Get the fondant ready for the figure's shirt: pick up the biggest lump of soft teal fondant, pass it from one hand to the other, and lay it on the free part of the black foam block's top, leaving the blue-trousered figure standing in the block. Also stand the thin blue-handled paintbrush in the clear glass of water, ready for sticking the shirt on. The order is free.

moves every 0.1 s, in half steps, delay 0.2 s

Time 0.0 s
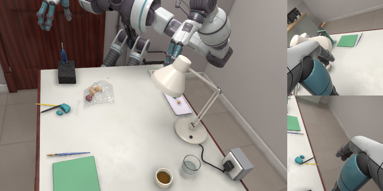C541 R421613486500600499456500410119t521486652i530630654m506630655e334579568 L552617444500600501545499589118t521514652i530370654m506370654e633639514

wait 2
R500502500 L500502500
Re498496501 Le499500502
Re499490502 Le499498504
Re499486504 Le500496506
Re499488502 Le500498506
R500502500e499484502 L499502498e498496509
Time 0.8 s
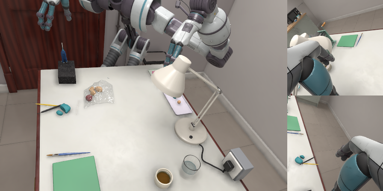C541 R421613486500600499456499410119t521486652i530630654m506630655e334578568 L552617444500600500545499589118t521514652i530370654m506370654e633638514

Re497482503 Le499496511
Re497480505 Le497496511
Re497480505 Le497498511
Re499480502 Le497496511
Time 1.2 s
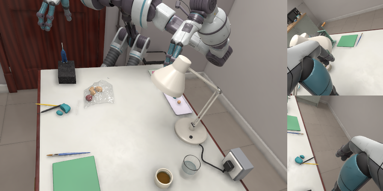C541 R421613486500600499455500410119t521486652i530630654m506630655e334575569 L552617444500600500545499589118t521514652i530370654m506370654e633638516

Re499480502 Le497496511
Re499480502 Le495496512
Re499480502 Le495494514
Re499478502 Le496494516
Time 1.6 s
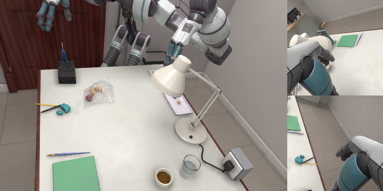C541 R421613486500600499455500410119t521486652i530630654m506630655e334570569 L552617444500600501545499589118t521514652i530370654m506370654e632637518

Re499478504 Le496494516
Re499478504 Le494494516
Re499476504 Le494492516
Re501474504 Le494492518
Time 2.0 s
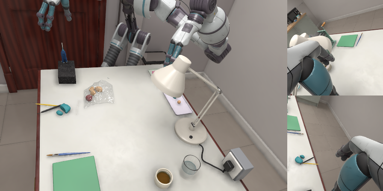C541 R421613486500600499455500410119t521486652i530630654m506630655e333566570 L552617444500600501545499589118t521514652i530370654m506370654e631636521

Re501474504 Le494492518
Re501474504 L502500499e494490518
R499500502e502474506 Le492490518
Re502474506 L500498500e492488518
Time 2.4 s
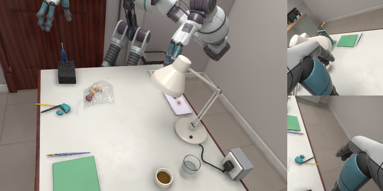C541 R421613486500600500455500410119t521486652i530630654m506630655e334561571 L552617444500600501545499589118t521514652i530370654m506370654e630634524

R500498500e501478504 Le493490514
Re502486501 Le497492511
L500500500
R500496500e501490502 Le499496502
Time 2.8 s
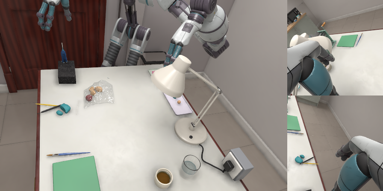C541 R421613486500600499456500410119t521486652i530630654m506630655e334555572 L552617444500600500545499589118t521514652i530370654m506370654e629632528

hold
hold
hold
hold
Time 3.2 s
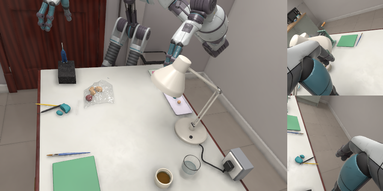C541 R421613486500600499455500410119t521486652i530630654m506630655e334554572 L552617444500600500545499589118t521514652i530370654m506370654e629631529

hold
Li499500500m500506500
Li496500500m500535495
Li494500499m501565470
Li493500499m502562449
